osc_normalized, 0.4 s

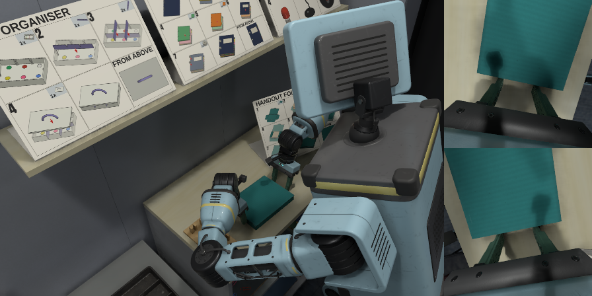R 380 -200 19, 5 21 -98, 97 -26 0, 60. L 448 34 23, -6 -20 -98, -96 27 1, 60. Base. Camera -24 754 1063, 45 -63 -63, -84 -54 -6

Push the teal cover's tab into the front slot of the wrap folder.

[-0.014, -0.044, 0.050, 0.000, 0.000, 0.000, -0.10, 0.011, 0.056, 0.006, 0.000, 0.000, 0.000, -0.08, 0.000, 0.000, 0.000]
